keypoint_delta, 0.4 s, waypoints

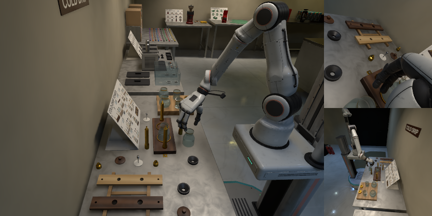R 183 698 948, -1 100 0, -84 -1 -55, 65, tips 21 23 177, 34 109 178, 9 110 178, -14 57 94, -30 56 85. Base. Camera 840, 2 53 85, 100 -3 0

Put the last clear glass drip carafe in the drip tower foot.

R500545499505500504498501498t500500500i500500500r500500500l501500499 B500500500
